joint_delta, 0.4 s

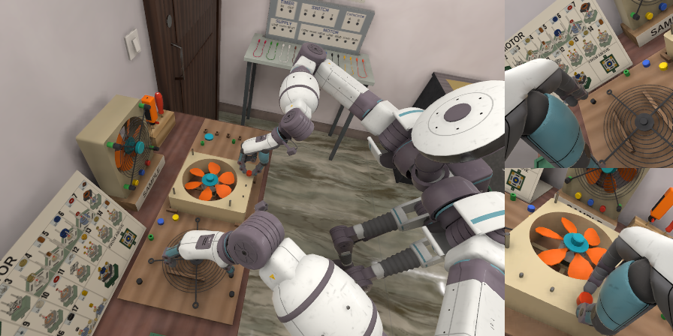R joints 146 59 -101 131 62 -85 98, 671 -194 944, 8 10 -99, 93 -36 4, 6, tips 23 40 152, 24 77 155, 8 56 79. L joints 133 45 -79 94 77 -72 30, 863 164 1018, 0 0 -100, -94 34 0, 119, tips 22 14 152, 30 -130 154, 6 -130 154. Torso joints 271. Base. Camera 860 443 1697, -20 -64 -74, -98 17 11

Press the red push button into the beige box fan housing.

R493499497502491500502494t501510497i501490497m500500500
